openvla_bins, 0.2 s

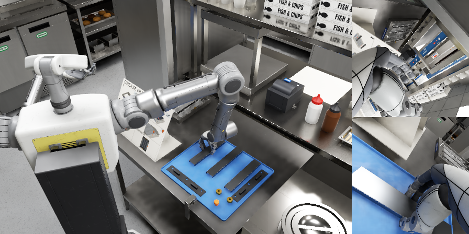R 168 175 1668, 5 76 65, -67 -46 59, 40, tips 14 22 134, 25 78 136, 7 78 135, -11 43 71. L -475 -298 1710, 74 -57 -35, -65 -49 -58, 50, tips 13 -17 134, 26 -84 135, 7 -84 135, -11 -44 71. Base. Camera 2113, -5 -76 -65

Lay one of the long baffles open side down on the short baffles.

128 128 128 128 128 128 60 128 133 127 128 128 128 128 129 127 128 128 128 128 128 128 128 128 128 124 128 128 128 128 128 128 128 128 128 128 128 128 128 128 128
